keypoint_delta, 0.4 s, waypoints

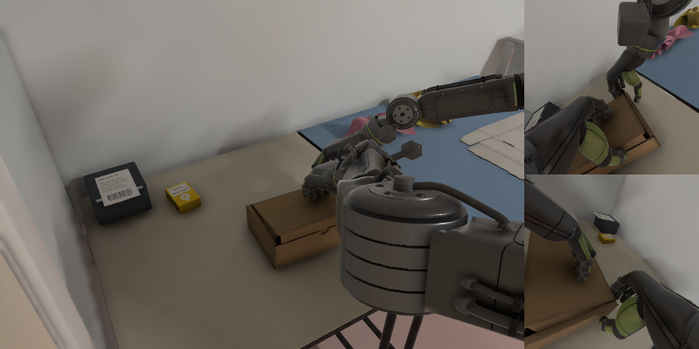R 145 566 730, -15 97 -20, -93 -7 36, 40, tips 15 19 124, 21 74 126, 4 75 125, -12 75 122, -28 77 110. L 130 530 624, 6 99 14, 42 10 -90, 66, tips 15 -8 124, 21 -88 125, 4 -89 125, -12 -89 122, -28 -91 108. Base. Camera 616, -2 59 81, 100 3 0

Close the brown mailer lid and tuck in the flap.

R501500500495501501504501498t500500500i500495500m500500500r500500500l500500500 L495512510518488463512514475t500505500i500498500m499499500r500498500l500498500 B500500500
